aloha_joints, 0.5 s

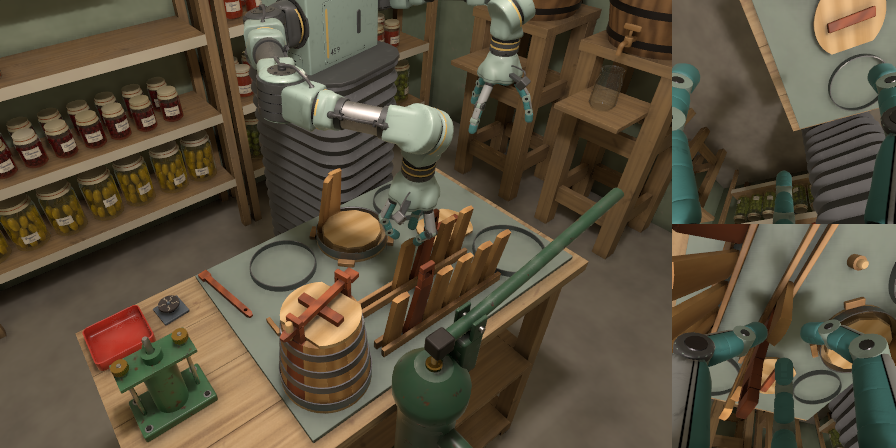R joints 93 40 -96 60 -120 112 -5, 599 -357 196, -8 2 -100, -98 18 8, 34, tips 0 -25 146, 21 13 146, -21 12 146. L joints 98 13 -86 79 -124 119 -64, 544 27 276, 0 0 -100, 0 -100 0, 142, tips 0 82 147, 71 -41 147, -71 -41 147. Torso joints 406. Base. Camera 1027 -977 856, -54 53 -65, 72 69 -4
[1.703, 0.224, -1.505, 1.371, -2.172, 2.080, -1.116, 1.00, 0.000, 0.082, 0.147, 0.071, -0.041, 0.147, -0.071, -0.041, 0.147, 1.624, 0.696, -1.669, 1.055, -2.099, 1.948, -0.094, 0.24, 0.000, -0.025, 0.146, 0.021, 0.013, 0.146, -0.021, 0.012, 0.146, 0.406, 0.000, 0.000, 0.000]

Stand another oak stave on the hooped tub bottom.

[1.703, 0.224, -1.505, 1.371, -2.172, 2.080, -1.116, 1.00, 0.000, 0.082, 0.147, 0.071, -0.041, 0.147, -0.071, -0.041, 0.147, 1.540, 0.703, -1.645, 1.075, -2.100, 1.865, -0.039, 0.21, 0.000, -0.022, 0.146, 0.018, 0.011, 0.146, -0.018, 0.010, 0.146, 0.406, 0.000, 0.000, 0.000]
